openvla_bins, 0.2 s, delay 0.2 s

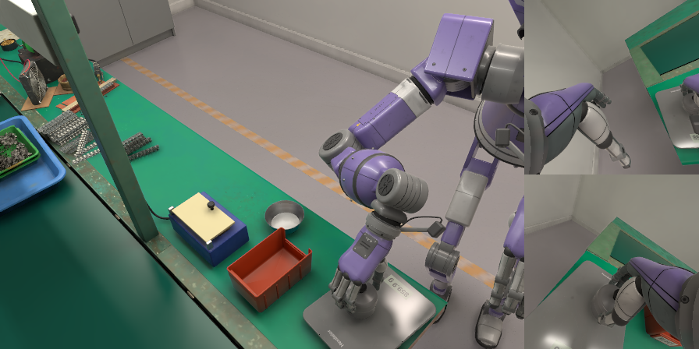R 194 234 859, 9 78 62, -79 43 -44, 58, tips 16 10 125, 21 82 125, 4 84 125, -13 77 122. L 364 144 656, 11 73 67, 53 -61 59, 96, tips 15 12 123, 21 -106 124, 4 -106 125, -13 -107 122. Camera 832, -10 -73 -67

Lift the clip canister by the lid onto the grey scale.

128 128 128 129 128 128 114 128 128 128 128 128 128 128 128 128 128 128 128 128 128 128 128 128 128 255 128 128 128 128 128 128 128 128 128 128 128 128
